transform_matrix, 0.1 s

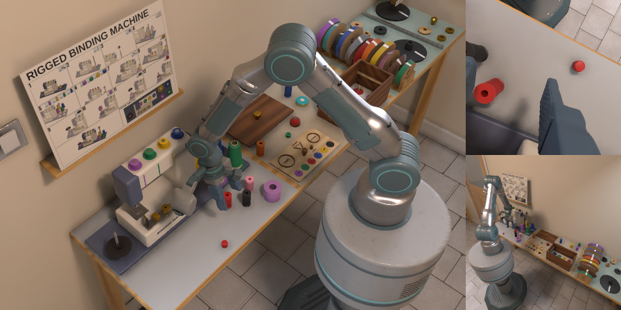R 318 338 107, -21 -10 -97, -44 90 1, 68. Base. Camera -487 799 1341, 58 -35 -74, -52 -85 0
matrix: -0.872 -0.439 -0.215 0.318 -0.429 0.898 -0.097 0.338 0.236 0.007 -0.972 0.107; gripper: 0.068
base: 0.000 0.000 0.000

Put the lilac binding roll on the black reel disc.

matrix: -0.857 -0.447 -0.255 0.328 -0.427 0.894 -0.135 0.269 0.289 -0.007 -0.957 0.103
